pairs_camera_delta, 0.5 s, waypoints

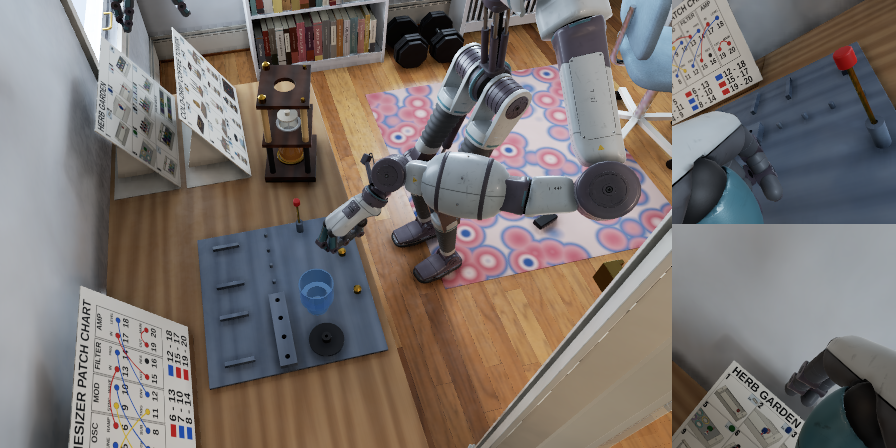R -437 -501 1251, 0 60 80, -91 33 -24, 119, tips 21 -14 152, 30 130 154, 6 130 155. L 15 52 1338, -2 62 79, 84 -41 35, 16, tips 24 -32 133, 26 -84 135, 9 -54 92. Base. Camera 1162, -1 -60 -80

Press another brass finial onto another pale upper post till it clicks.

R: position x=+0 y=+0 z=+0 thumb thumb_x=+0 thumb_y=+0 thumb_z=+0 index index_x=+0 index_y=+0 index_z=+0 middle middle_x=+0 middle_y=+0 middle_z=+0 | L: position x=+1 y=+24 z=+32 rotation rx=+0.0 ry=-0.6 rz=-0.1 grip=-1 thumb thumb_x=+0 thumb_y=-1 thumb_z=+0 index index_x=+0 index_y=+1 index_z=+0 middle middle_x=+0 middle_y=+0 middle_z=+0 | base forward=+0 left=+0 turn_left=+0.0
